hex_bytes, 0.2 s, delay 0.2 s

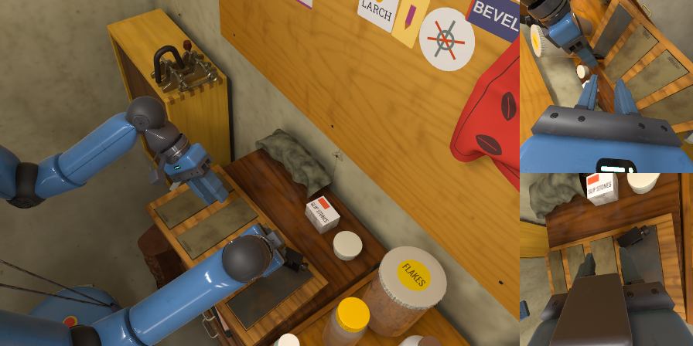R 47 825 432, 26 80 55, 59 32 -74, 46. L -78 742 501, 58 74 -34, -71 66 25, 33. Camera 946, 2 79 61, 100 -2 0

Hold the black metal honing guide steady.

88C851811835665B11825800800800800800800A71
